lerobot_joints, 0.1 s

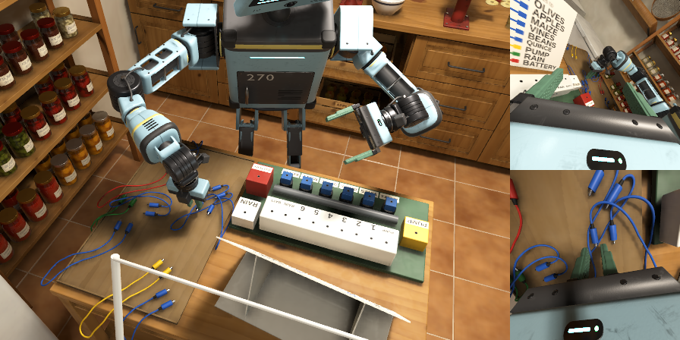R joints 113 40 -97 82 -82 87 -121, 547 -249 51, -16 6 -99, 31 95 1, 21. L joints 69 46 -22 113 -75 55 5, 524 149 294, 34 -92 -18, -75 -38 54, 110. Torso joints 419. Base. Camera 1311 -75 1023, -68 0 -73, 0 100 1
{"right_j1.pos": 113.4, "right_j2.pos": 39.9, "right_j3.pos": -96.6, "right_j4.pos": 81.9, "right_j5.pos": -81.6, "right_j6.pos": 86.6, "right_j7.pos": -120.6, "right_grip.pos": 19, "left_j1.pos": 68.7, "left_j2.pos": 46.4, "left_j3.pos": -22.4, "left_j4.pos": 112.8, "left_j5.pos": -75.0, "left_j6.pos": 54.6, "left_j7.pos": 4.7, "left_grip.pos": 100, "t1.pos": 419.0, "forward.pos": 0.0, "left.pos": 0.0, "turn_left.pos": 0.0}

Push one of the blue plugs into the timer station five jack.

{"right_j1.pos": 111.0, "right_j2.pos": 39.8, "right_j3.pos": -97.1, "right_j4.pos": 82.6, "right_j5.pos": -83.2, "right_j6.pos": 84.2, "right_j7.pos": -120.4, "right_grip.pos": 19, "left_j1.pos": 68.8, "left_j2.pos": 46.4, "left_j3.pos": -22.4, "left_j4.pos": 112.8, "left_j5.pos": -75.0, "left_j6.pos": 54.6, "left_j7.pos": 4.6, "left_grip.pos": 100, "t1.pos": 419.0, "forward.pos": -0.2, "left.pos": -0.1, "turn_left.pos": 0.0}
